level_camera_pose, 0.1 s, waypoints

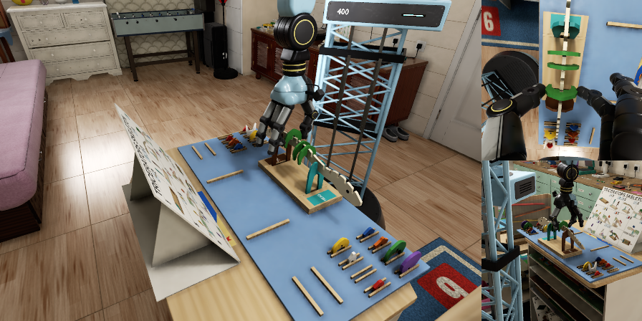R 147 410 738, 6 99 -10, -86 0 -50, 55, tips 0 -41 176, 30 95 177, 0 37 178, -30 94 176. Base. Camera 1348, 0 56 83, 100 1 0
R537602435506599490414500450055t500500500i500500500m500500500r500500500 B500500500

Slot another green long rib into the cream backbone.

R537604434506599491414500450040t500509498i500501500m500487497
